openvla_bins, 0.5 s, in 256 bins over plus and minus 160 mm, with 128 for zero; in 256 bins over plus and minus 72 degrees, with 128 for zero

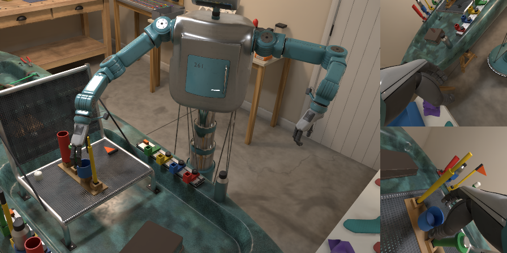R -436 124 1452, -3 85 52, -22 51 -83, 78, tips 15 0 124, 24 93 126, 6 94 126. L 465 47 1460, 19 70 69, 77 -54 33, 40, tips 15 -19 124, 24 -74 125, 6 -74 126. Base. Camera 1066, 6 -83 -55

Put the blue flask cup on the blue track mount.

127 154 143 128 128 129 207 128 128 128 128 128 128 128 128 128 128 128 128 128 128 128 106 128 128 128 128 128 128 128 128 128 128 128 128
